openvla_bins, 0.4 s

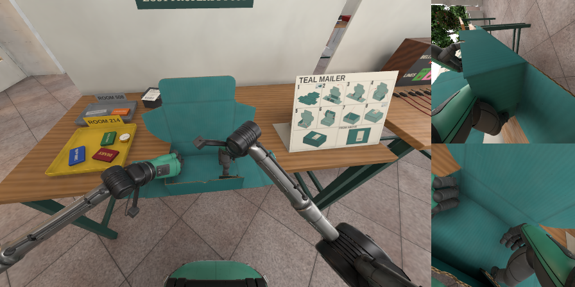R 29 87 535, -5 82 56, -10 -57 82, 50, tips 16 15 124, 21 79 126, 4 80 125, -12 80 121, -27 82 109. L -165 71 570, -17 -19 97, -98 -1 -17, 0, tips 13 -38 122, 22 -51 126, 5 -51 121, -13 -48 121, -28 -50 109. Base. Head 0 39. Camera 1280, 0 -68 -73

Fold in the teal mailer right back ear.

188 107 144 152 111 146 135 127 128 129 128 128 128 128 128 128 128 128 128 128 128 128 128 128 128 128 128 128 0 128 128 128 128 128 128 128 128 128 128 128 128 128 128 128 128 128 128 128 128
